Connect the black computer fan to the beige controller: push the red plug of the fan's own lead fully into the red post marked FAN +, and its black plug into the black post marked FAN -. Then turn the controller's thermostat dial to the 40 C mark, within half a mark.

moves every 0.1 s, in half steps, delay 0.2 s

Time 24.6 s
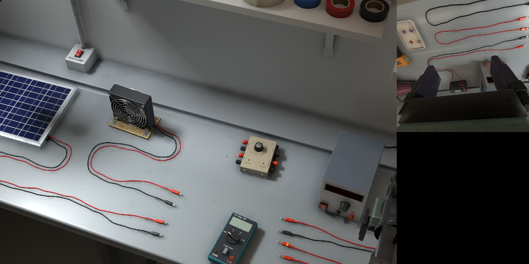C551 R595793404500600500406500535094e585744381

hold
B500502500
B500507500
B500514500
B500521500
B500527500
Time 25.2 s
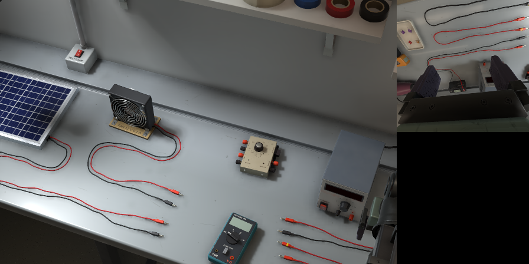C551 R593793405500600500406500535094e584744381

B501534500
B501540500
B500545500
B500550500
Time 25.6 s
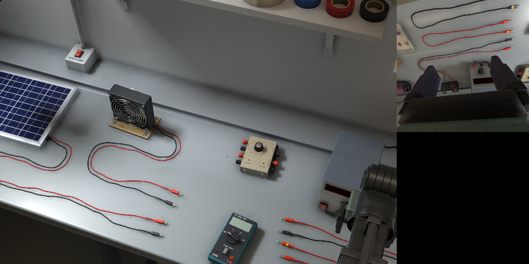C551 R581793410500600500406500535094e574744386

B500555500
B501560500
B501563501
B500565501
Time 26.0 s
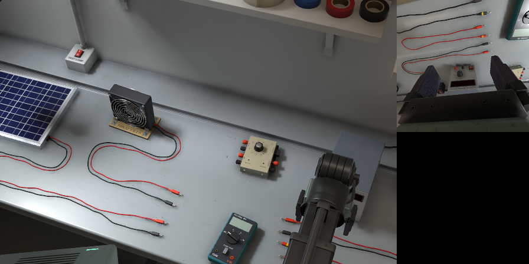C551 R559793418500600500406500535094e553744393

B501567500
B501569500
B500571500
B501571500
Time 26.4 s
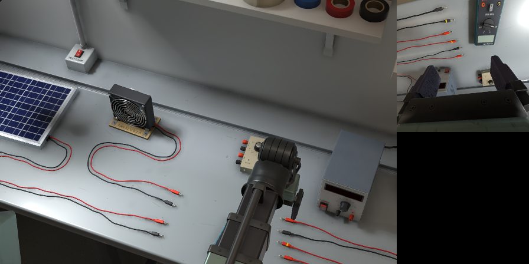C551 R532793429500600500406500535094e526744404

B501571500
B501570500
B501568500
B500565500
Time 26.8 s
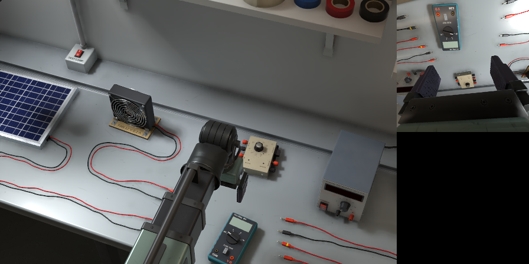C551 R502793440500600500406500535094e496744415

B501562500
B501559500
B500555500
B500550501
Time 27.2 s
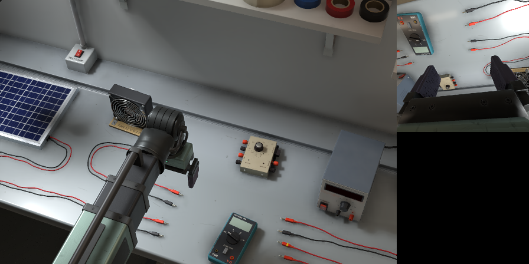C551 R475793451500600500406500535094e469744426

B501545501
B501540500
B500534500
B500527500
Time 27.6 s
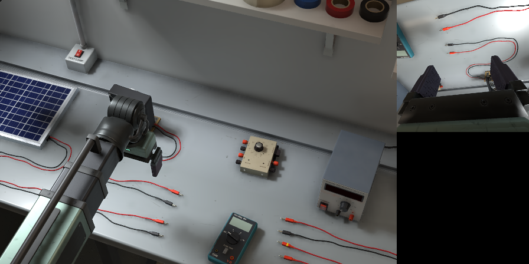C551 R455793459500600500406500535094e448744435

B500521500
B500514500
B501507500
hold
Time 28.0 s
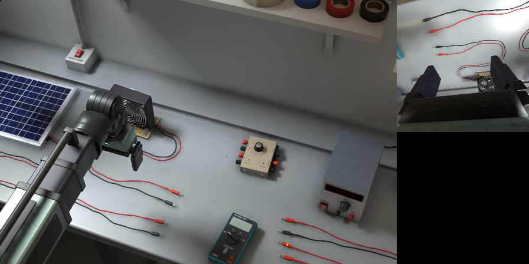C551 R444793463500600500406500535094e436744439

hold
hold
hold
hold
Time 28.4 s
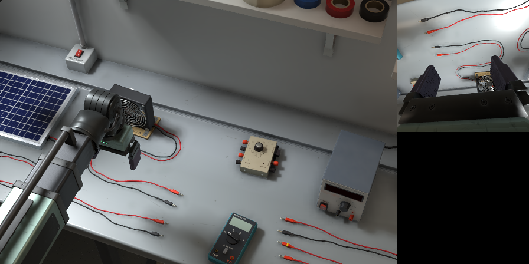C551 R443793463500600500406500535094e434744440

hold
R513500503501490494460
R531500509499476488460
R547498513497464480460
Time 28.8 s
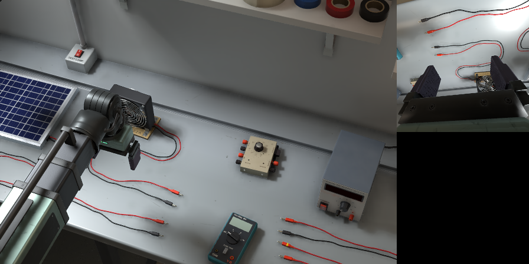C551 R444793463501600500406501534094e434744440

R560496516496454474500
R571492520490446469460
R578488522488442466466
R580484524483440465500
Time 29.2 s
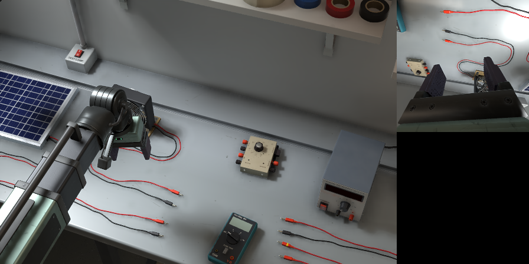C551 R455792466516599500401516504065e437744443

R581480521479440464500
R581476521475442465500
R582472523472444464500
R580468524469446464500
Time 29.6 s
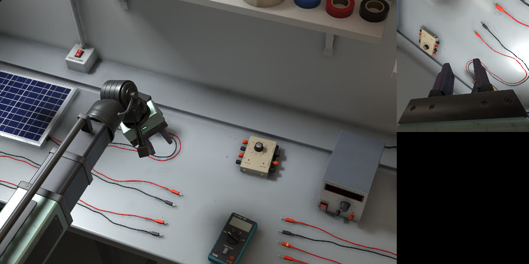C551 R473788471541591499417537458038e442744448

R579466522464446464500
R579462522460450464500
R579458522458454463500
R578456522458456465500
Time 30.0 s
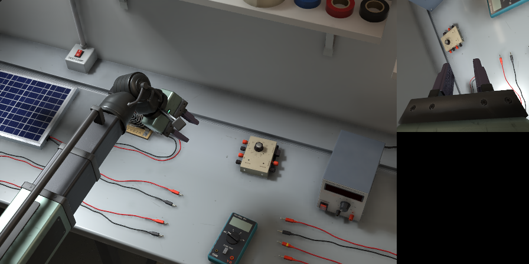C551 R491782476563577499453538420038e448744453

R571458522457462467500
R560462518462470472500
R549468515470476477500
R535474510477484483500
